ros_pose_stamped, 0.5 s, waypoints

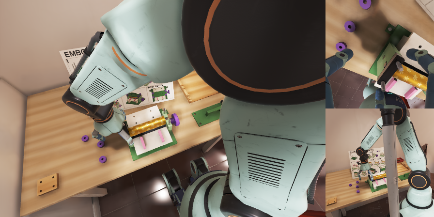R 287 261 112, 0 -4 -100, -1 -100 4, 106, tips 0 -61 147, 53 31 147, -53 31 147. Base. Head -22 60. Camera 39 185 642, 46 -19 -87, -37 -93 0
pose: {position: {x: 0.2875, y: 0.2611, z: 0.1123}, orientation: {x: 1.000, y: -0.003, z: 0.001, w: 0.019}}
gripper: {position: 0.1060}
thumb: {thumb_x: 0.0000, thumb_y: -0.0610, thumb_z: 0.1467}
index: {index_x: 0.0529, index_y: 0.0306, index_z: 0.1469}
middle: {middle_x: -0.0526, middle_y: 0.0305, middle_z: 0.1470}
base: {forward: 0.0000, left: 0.0000, turn_left: 0.000}
head: {pan: -0.383, tilt: 1.048}

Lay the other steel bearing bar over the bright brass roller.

pose: {position: {x: 0.2867, y: 0.2566, z: 0.1303}, orientation: {x: 1.000, y: -0.003, z: 0.001, w: 0.019}}
gripper: {position: 0.1068}
thumb: {thumb_x: 0.0000, thumb_y: -0.0612, thumb_z: 0.1467}
index: {index_x: 0.0534, index_y: 0.0311, index_z: 0.1467}
middle: {middle_x: -0.0535, middle_y: 0.0309, middle_z: 0.1469}
base: {forward: -0.0001, left: 0.0000, turn_left: 0.000}
head: {pan: -0.382, tilt: 1.046}
